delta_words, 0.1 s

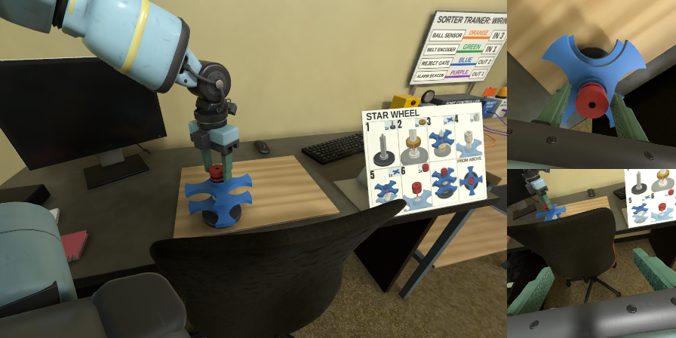R 267 153 -7, -26 44 86, 95 -1 30, 110. L -89 276 431, 0 100 1, 80 1 -61, 56. Base. Head 44 32. Camera 429, 0 53 85, 100 0 0

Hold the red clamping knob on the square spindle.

R right 0 L near 3 close 40 B500500500
